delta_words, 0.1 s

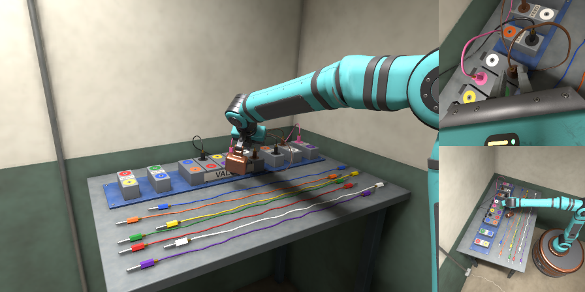R 125 349 1006, 25 74 63, 92 2 -39, 24. Base. Camera 452, 0 32 95, 100 0 0

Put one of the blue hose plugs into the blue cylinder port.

R left 19 up 47 near 25 tipnear 6 cw 3 tipleft 7 B500500500
